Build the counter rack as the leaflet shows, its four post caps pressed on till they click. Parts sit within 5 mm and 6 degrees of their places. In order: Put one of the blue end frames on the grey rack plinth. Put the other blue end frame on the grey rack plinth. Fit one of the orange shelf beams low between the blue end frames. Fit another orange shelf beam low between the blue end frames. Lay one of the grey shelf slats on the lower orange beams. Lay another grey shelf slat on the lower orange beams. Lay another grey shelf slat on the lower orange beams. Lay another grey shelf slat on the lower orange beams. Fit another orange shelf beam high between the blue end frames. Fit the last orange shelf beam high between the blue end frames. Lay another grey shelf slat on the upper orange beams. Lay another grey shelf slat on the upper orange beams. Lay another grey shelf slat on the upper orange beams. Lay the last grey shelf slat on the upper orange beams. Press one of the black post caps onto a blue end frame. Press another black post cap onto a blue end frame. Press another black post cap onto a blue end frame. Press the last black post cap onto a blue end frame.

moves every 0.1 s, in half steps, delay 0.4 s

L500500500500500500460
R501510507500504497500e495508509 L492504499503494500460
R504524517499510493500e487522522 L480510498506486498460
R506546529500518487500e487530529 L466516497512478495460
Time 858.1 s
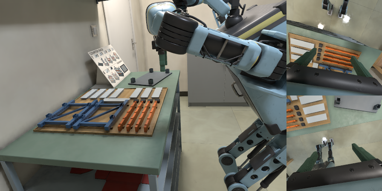C521 R553526540500600501518499598110e618479583 L518551464500600501482501402110e522509388

R511564541500524484500e490532529 L456518497516470494461
R517574546499528480500 L451520494516466494500
R523578546498530478500 L451522494515466493500
R529578544499530477500 L452522496515468490500
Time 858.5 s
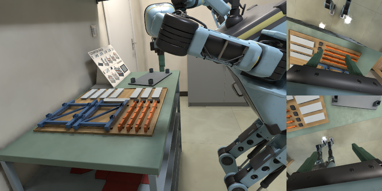C521 R554529543503600500523499597110e616481585 L515552463501600504489504401064e522510387

R533578540499530477500 L451520497515468490500
R538578533498530478500 L451520497515468490500
R541576531498530478500 L452520496517466489500
R544574528496530477500 L452520496515466487500
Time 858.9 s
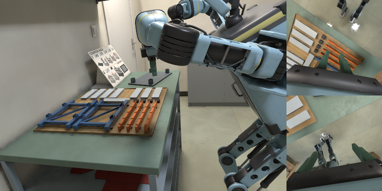C521 R558548554520598496546494589110e615490593 L503557462504598518518517403032e521517380

R546574524496530477500 L451520494514468486500
R549574519496530477500 L451520497514470486500
R551572515496530477500 L451520497516470484500e498522491
R551570512498530478500 L452520496514470483500e497520497
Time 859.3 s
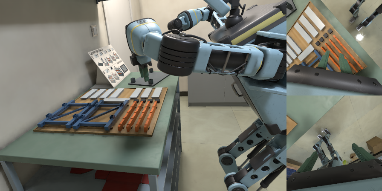C521 R567565561535593488564486576110e617500600 L493562461507595531543525413032e521524376

R553568508498530478500 L451522494513468481500e499522496
R552566503496528477500 L452522496513470481500
R552566500496528477500 L452522496513470481500
R552568500498530478500 L452522496512472480500
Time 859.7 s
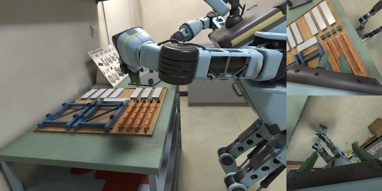C521 R578581565546585476576476560110e622512605 L482566460510590543565526429032e520529375

R554568499499532480500 L454524494513472478500
R554568499499532480500 L455524496513472478500
R554570496499532480500 L455526496512472477500
R553574495500532482500 L459532498511474475500
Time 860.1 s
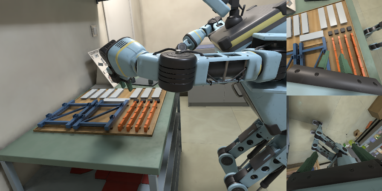C521 R589594566552577464582465545110e626519607 L473571459512584552581522446032e519533376

R550576497502532483500 L466538500512476474500
R551582499503534485500 L477544498509480480500
R550588500504534486500 L492550499505488488500
R548594504505534491500 L497538500503494495500
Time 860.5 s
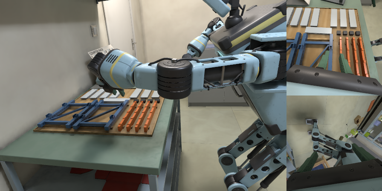C521 R600610566553569450585453524110e627521608 L463577458514577563593511466032e518539379

R546598506506534492500 L500518500
R543598508507532496500
R540600511510530499500
R539600512511528501500
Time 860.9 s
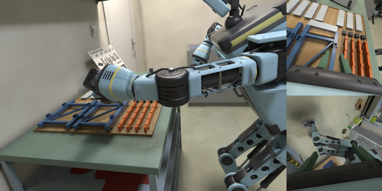C521 R611629566546564438582443502110e628528609 L459587457516571569597500477032e517546383

R537602513512528505500
R536602515514528507500
R536602515515528508500
R534602513516526510500
